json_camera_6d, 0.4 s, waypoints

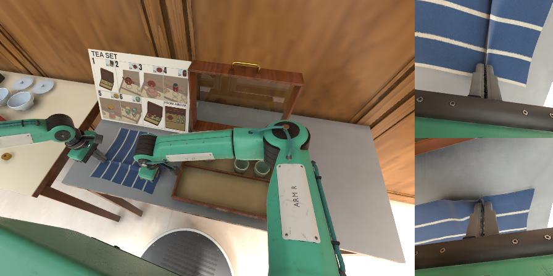R -199 136 735, -13 49 86, -27 82 -51, 3. L -426 84 773, 18 56 81, -27 82 -50, 2. Base. Camera 1507, -2 -52 -85
{"right": {"position": [-0.199, 0.136, 0.735], "rotation": [0.955, 0.295, -0.028, -0.268, 0.819, -0.508], "gripper": 0.003}, "left": {"position": [-0.426, 0.084, 0.773], "rotation": [0.945, 0.128, -0.303, -0.272, 0.820, -0.504], "gripper": 0.002}, "base": [0.000, 0.000, 0.000]}

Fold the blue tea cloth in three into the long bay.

{"right": {"position": [-0.200, 0.120, 0.710], "rotation": [0.955, 0.294, -0.032, -0.269, 0.817, -0.510], "gripper": 0.006}, "left": {"position": [-0.426, 0.069, 0.747], "rotation": [0.946, 0.124, -0.300, -0.268, 0.819, -0.507], "gripper": 0.000}, "base": [0.000, 0.001, 0.000]}
